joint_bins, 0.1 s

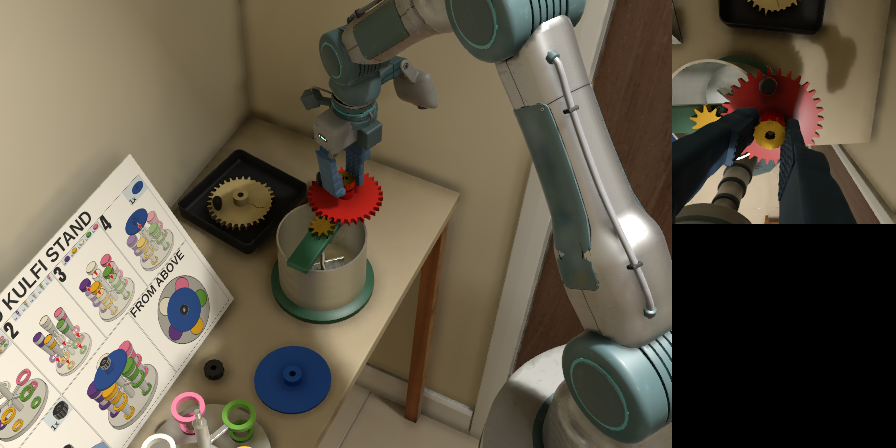R joints 16 37 102 0 40 170, 567 -158 173, 1 0 -100, -10 -99 0, 26. Torso joints 256. Camera -70 607 1234, 43 -49 -76, -75 -66 0

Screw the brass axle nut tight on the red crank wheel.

128 128 128 128 128 128 119 128
